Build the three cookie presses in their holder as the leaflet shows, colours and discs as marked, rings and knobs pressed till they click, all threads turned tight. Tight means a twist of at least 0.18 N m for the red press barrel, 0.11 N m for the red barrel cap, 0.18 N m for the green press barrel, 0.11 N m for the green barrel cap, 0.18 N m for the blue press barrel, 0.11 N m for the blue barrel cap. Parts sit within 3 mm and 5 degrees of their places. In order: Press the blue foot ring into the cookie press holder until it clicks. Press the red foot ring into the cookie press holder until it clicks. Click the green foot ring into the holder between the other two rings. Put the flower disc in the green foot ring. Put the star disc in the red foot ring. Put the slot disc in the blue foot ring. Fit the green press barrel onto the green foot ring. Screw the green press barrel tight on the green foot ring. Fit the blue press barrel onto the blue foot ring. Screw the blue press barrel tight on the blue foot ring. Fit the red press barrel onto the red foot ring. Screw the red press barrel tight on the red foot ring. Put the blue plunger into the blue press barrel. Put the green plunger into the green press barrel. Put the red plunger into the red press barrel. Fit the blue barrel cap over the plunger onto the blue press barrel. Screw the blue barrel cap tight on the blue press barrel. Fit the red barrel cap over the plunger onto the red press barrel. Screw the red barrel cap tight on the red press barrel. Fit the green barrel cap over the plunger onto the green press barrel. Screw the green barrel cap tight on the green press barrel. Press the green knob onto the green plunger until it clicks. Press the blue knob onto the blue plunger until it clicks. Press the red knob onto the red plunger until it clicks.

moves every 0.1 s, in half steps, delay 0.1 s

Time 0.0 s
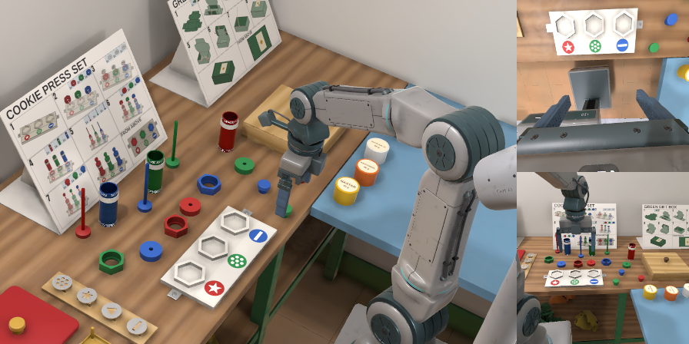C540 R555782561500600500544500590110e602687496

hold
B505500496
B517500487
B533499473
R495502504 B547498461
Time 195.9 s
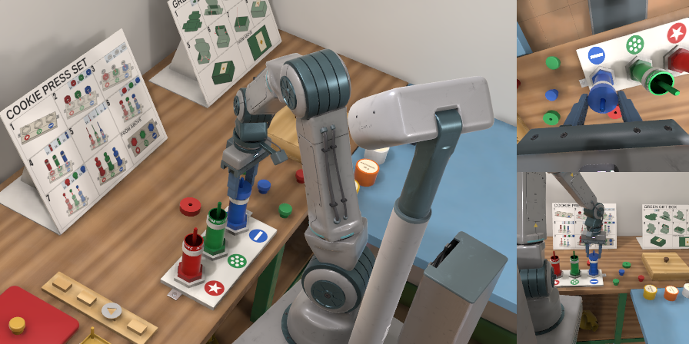C540 R532811594500600499437499422048e549693533

hold
hold
hold
hold
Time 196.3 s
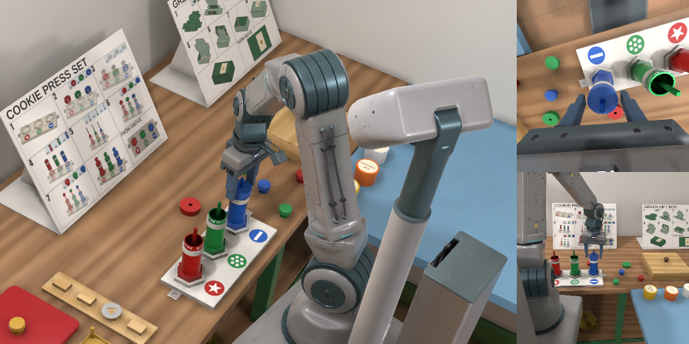C540 R532812594500600499437499422058e549693533

R500498500500490500500
R498496499501476498500
R498496499501448498500
R498498499500420500500
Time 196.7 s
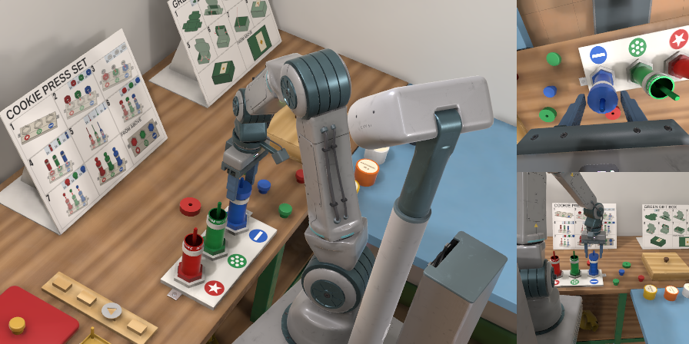C540 R532812594500600500447500415058e550693533

R500500500500404500500
R502500501500400500500
R500500500500400500500
R500500500500398500500
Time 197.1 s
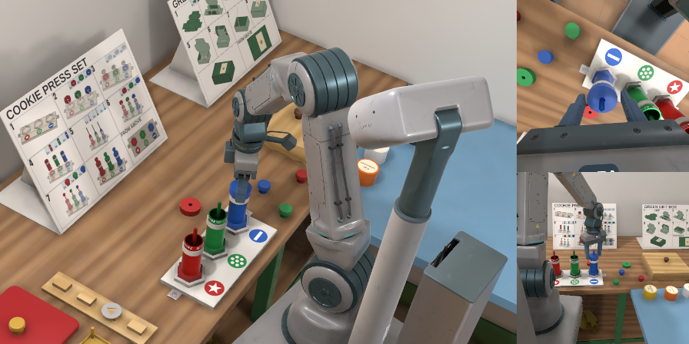C540 R532811594500600500519500402058e553692534

R500500500500398500500
R500500500500398500500
R500500500500400500500
R500500500498400499500
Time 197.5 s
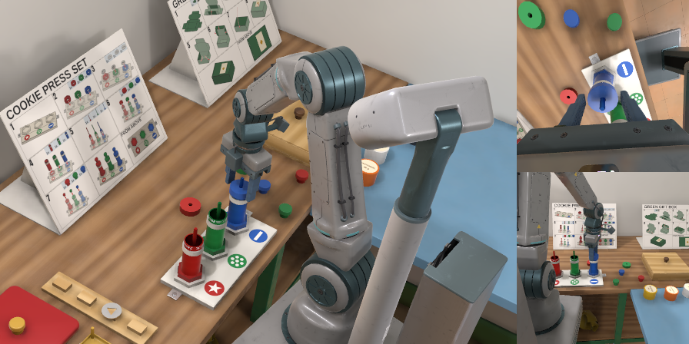C540 R532811594500600500574500432058e555692535

R500500500498398499500
R500500500500398500500
R500500500500400500500
R500500500500400500500
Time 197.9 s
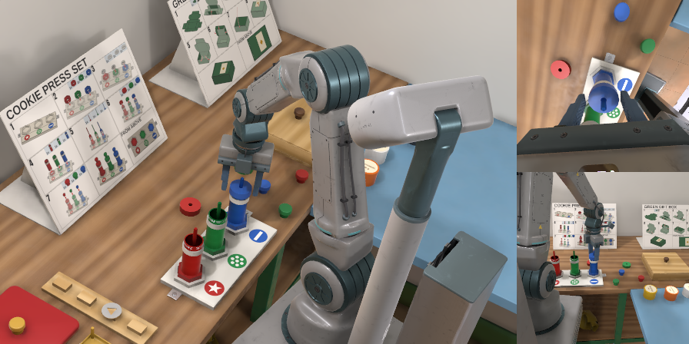C540 R532811594500600500600500506058e558692536

R499502502500398500500
R500500500500398500500
R501500498500398500500
R500500500500400500500
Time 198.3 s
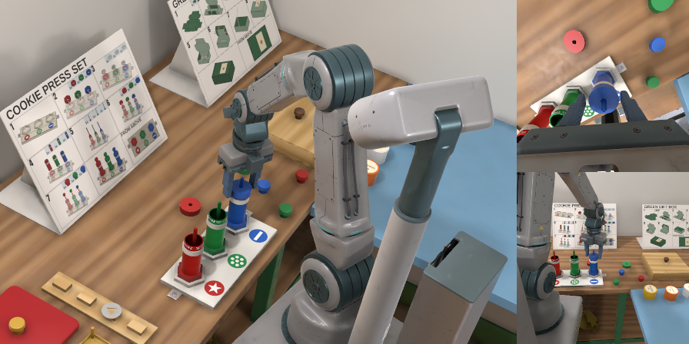C540 R532811594500600500577501563058e559692537

R500500500500400500500
R500500500500398500500
R500500500501398498500
R500500500501398498500
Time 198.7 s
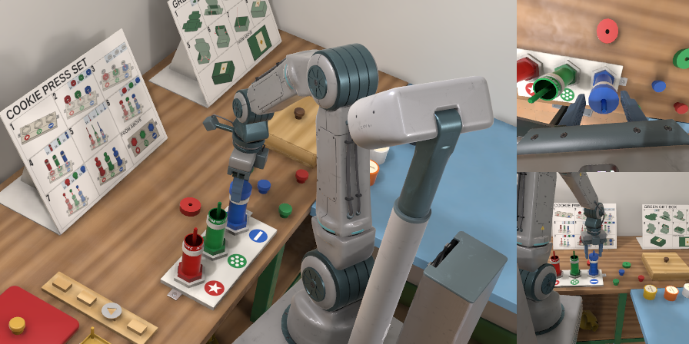C540 R532811594500600499516501599058e561692538

R500500500500400500500
R502500501500400500500
R502500501500398500500
R500500500500398500500
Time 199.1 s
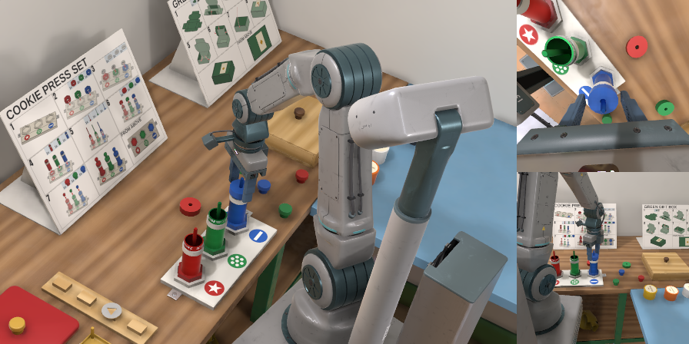C540 R532811594500600500448500585058e562692539

R500500500500398500500
R500500500500400500500
R500500500500400500500
R500500500500402500500
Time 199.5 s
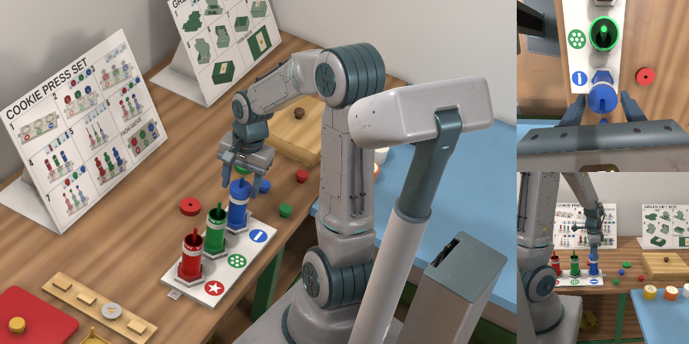C540 R532811594500600500402500522058e564692540

R500500500500430500500
R500500500500468500500
hold
hold
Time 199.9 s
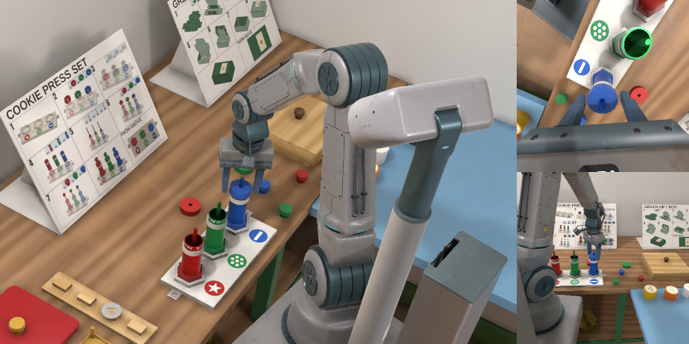C540 R532811594500600500401500490058e565692541

R500500500500502500497
R500502500
R500504500500500500485
R502504501
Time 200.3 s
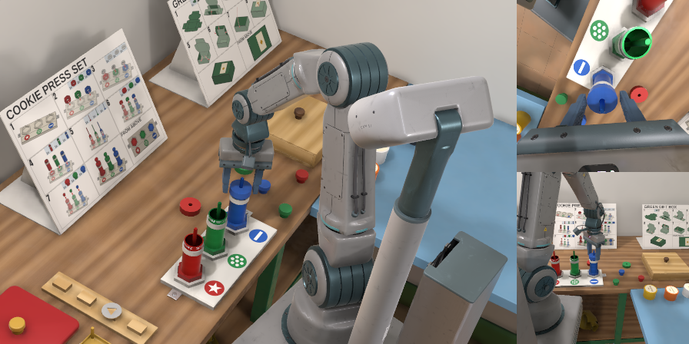C540 R532812594500600500400500491048e565692541

R500504500
hold
R500506500500502500500
R500506500500532500500
R500506500500570500500
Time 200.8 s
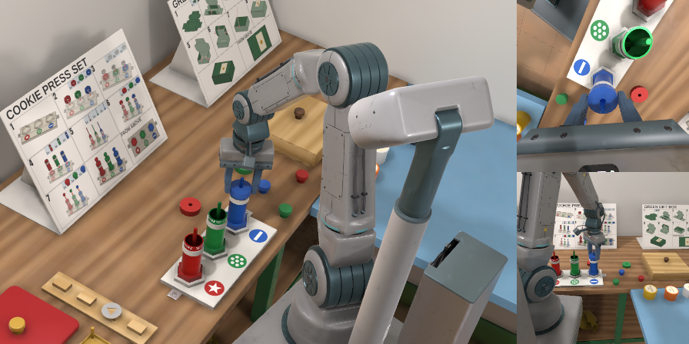C540 R532812594500600500400500492048e565692541

R500506500500594500500
R500504500500600500500
R500504500500602500500
R500506500500602500500
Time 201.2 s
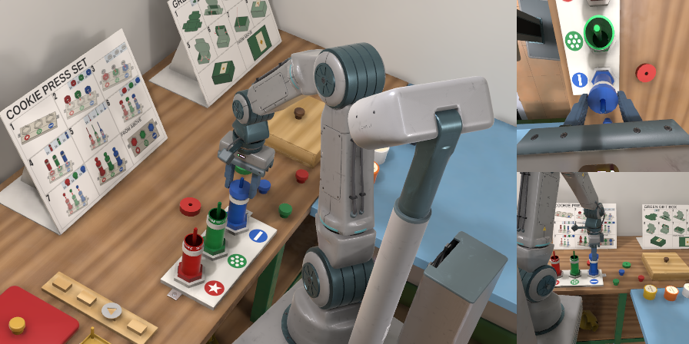C540 R532812594500600500415500553048e564692540

R500506500500602500500
R500506500500602500500
R500506500500602500500
R500504500500602500500
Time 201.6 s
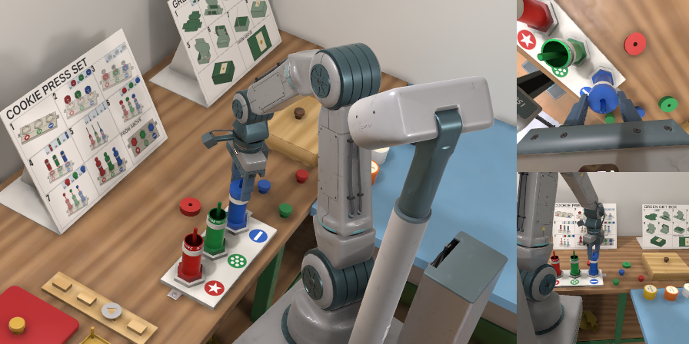C540 R532812594500600499470501596048e562692539

R500506500500602500500
R500506500500602500500
R500506500502602501500
R500504500500602500500
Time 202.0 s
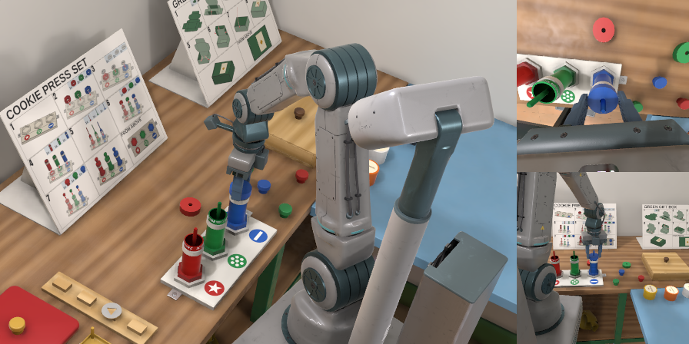C540 R532812594500600499548501588048e560692538

R500506500500602500500
R500506500500602500500
R500506500500602500500
R500504500500602500500
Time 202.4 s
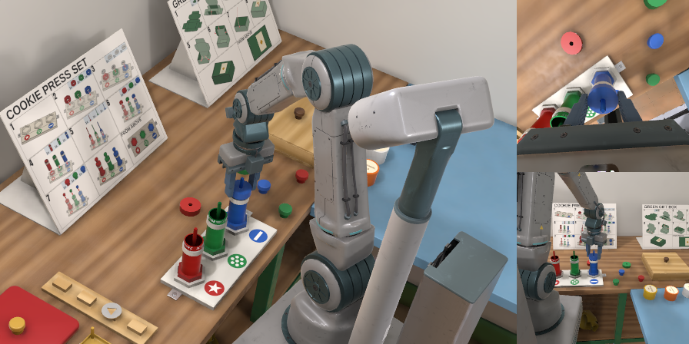C540 R532812594500600499593500536048e558692537

R500506500500602500500
R500506500500602500500
R500504500500602500490
R500506500500602500500
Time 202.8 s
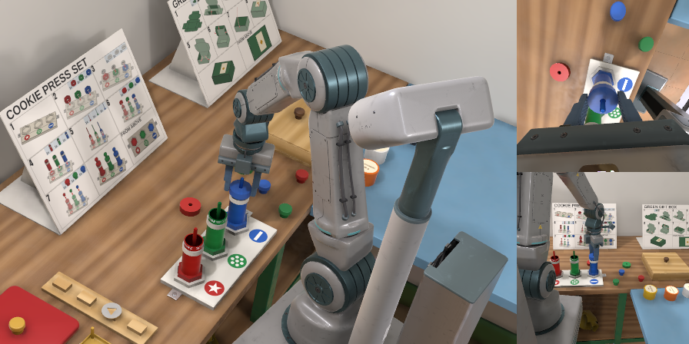C540 R532812594500600500597500475048e557692537

R500506500500602500500
R500504500500602500500
R500506500500602500500
R500506500502602501500
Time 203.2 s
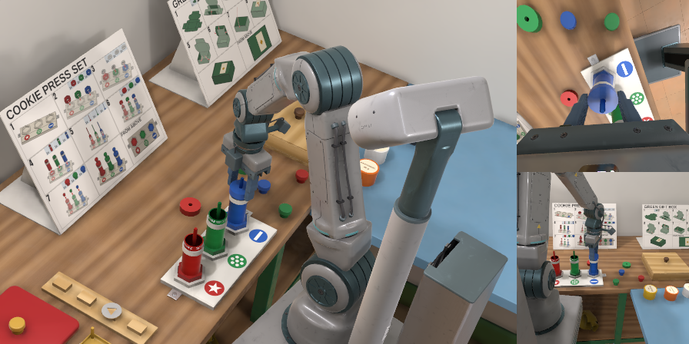C540 R532812594500600500557500418048e554692535

R500506500502602501500
R500506500500602500500
R500504500500602500500
R500504500500600500500
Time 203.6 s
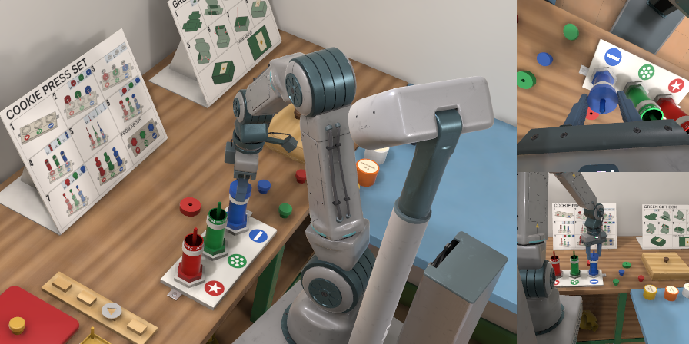C540 R532812594500600500481500402048e551693534

R500504500500586500500
R500506500500568500500
R500506500500540500500
R500506500500518500500
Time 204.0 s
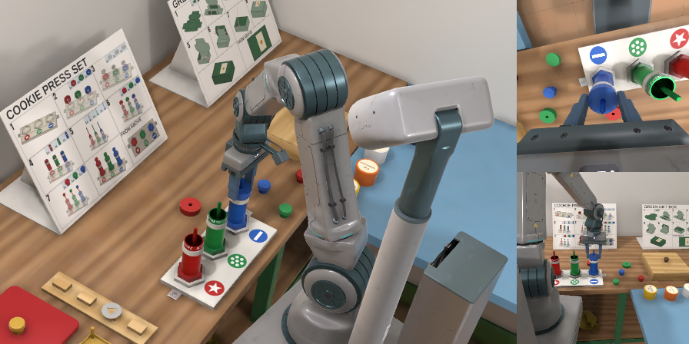C540 R532812594500600500438500421048e548693533

hold
hold
R500506500500500500510
hold
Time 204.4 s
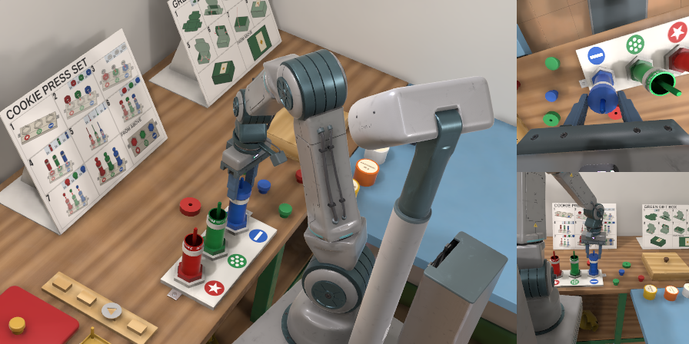C540 R532812594500600499437500423055e548693533

hold
hold
R500498500
R499494502500488500500
R499492502500470500500
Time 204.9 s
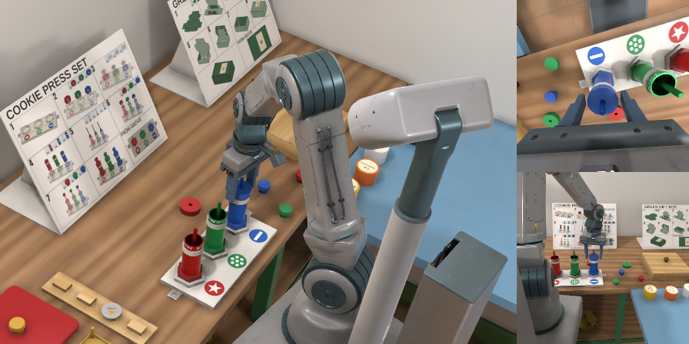C540 R532813594500600499437500423058e548694533

R500494500500442500500
R500498500500416500500
R500500500500402500500
R500500500500400500500
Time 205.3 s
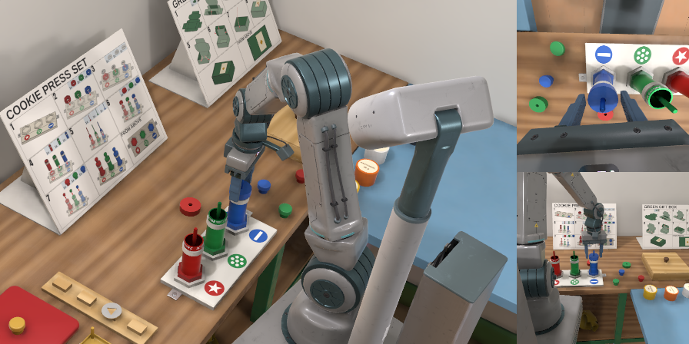C540 R532812594500600500478500402058e551693534

R500500500500398500500
R500500500500398500500
R500500500500398500500
R500500500500400500500
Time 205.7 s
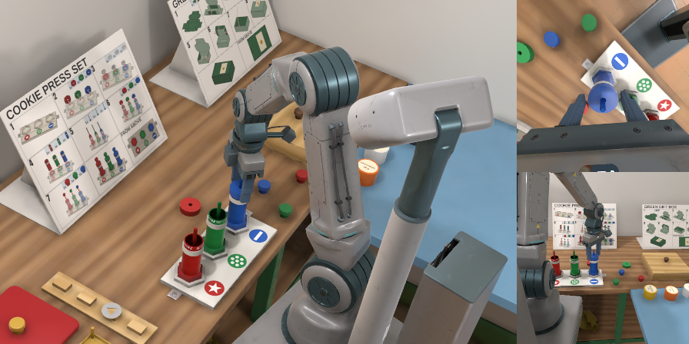C540 R532812594500600500540500408058e553692535

R500500500500400500500
R500500500500398500500
R500500500500398500500
R502500501500398500500
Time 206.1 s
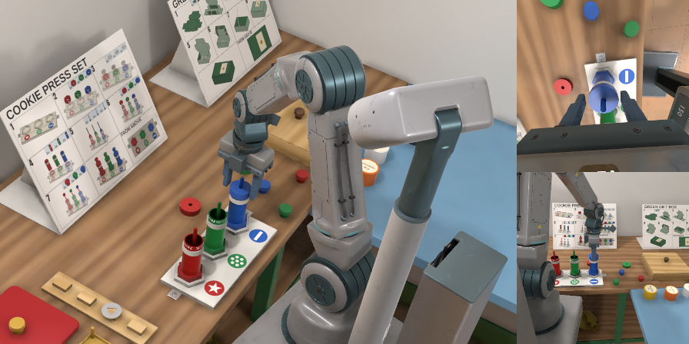C540 R532812594500600500594500465058e557692536

R500500500500400500500
R500500500500400500500
R500500500500398500500
R500500500500398500500
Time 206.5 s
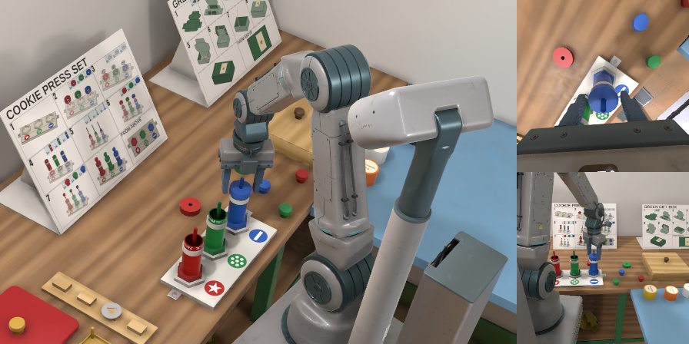C540 R532812594499600500596501527058e558692537

R500500500501398498500
R500500500501398498500
R500500500500400500500
R500500500500400500500
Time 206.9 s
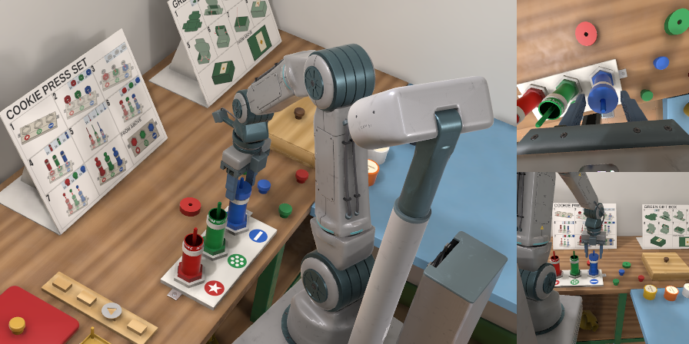C540 R532812594500600500555500584058e560692538

R500500500500398500500
R500500500500398500500
R500500500500398500500
R500500500500398500500
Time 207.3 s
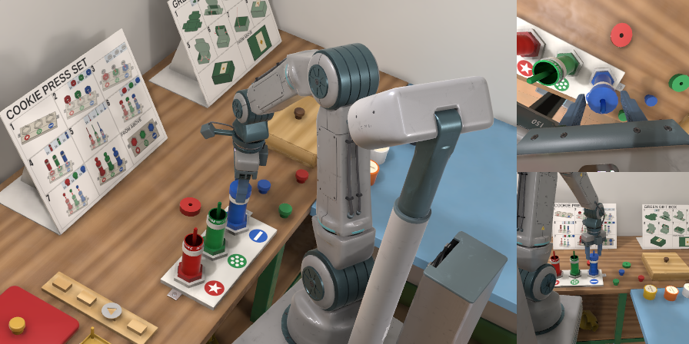C540 R532812594500600499478500597058e562692539

R500500500500398500500
R500500500500400500500
R502500501501400498500
R500500500501398498500
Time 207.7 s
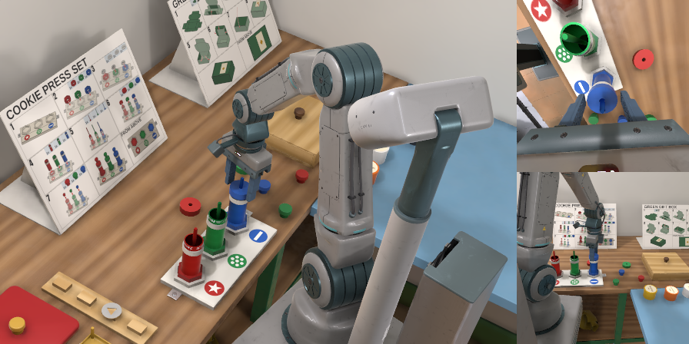C540 R532812594500600499425500566058e563692540

R500500500500398500500
R500500500500406500500
R500500500500440500500
R500500500500476500500
